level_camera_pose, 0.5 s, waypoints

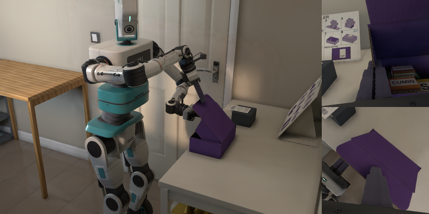R 203 621 1566, 42 91 7, 11 3 -99, 0. L 291 757 1647, 90 6 -42, -42 -4 -91, 2. Base. Camera 1694, 0 39 92, 100 0 0
R551655642542591507511503401000 L573689662590506458458496409002 B500500500

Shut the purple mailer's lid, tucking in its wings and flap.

R549674643557582500510493401000 L573690662590506458458496409000
